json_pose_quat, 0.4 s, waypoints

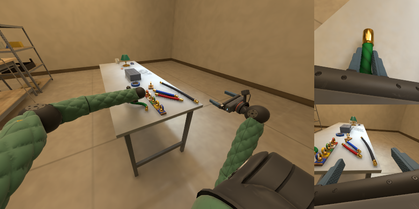R 437 -680 214, 98 -16 -7, -13 -94 30, 110. L 939 -235 51, 73 23 -65, 29 -96 -1, 23. Camera 137 -51 543, 72 -42 -56, -50 -86 0
{"right": {"position": [0.437, -0.680, 0.214], "rotation": [0.158, 0.730, 0.055, 0.663], "gripper": 0.110}, "left": {"position": [0.939, -0.235, 0.051], "rotation": [0.069, -0.897, -0.131, -0.415], "gripper": 0.023}}

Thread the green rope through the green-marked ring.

{"left": {"position": [0.933, -0.232, 0.079], "rotation": [0.016, -0.905, 0.013, -0.424], "gripper": 0.001}}
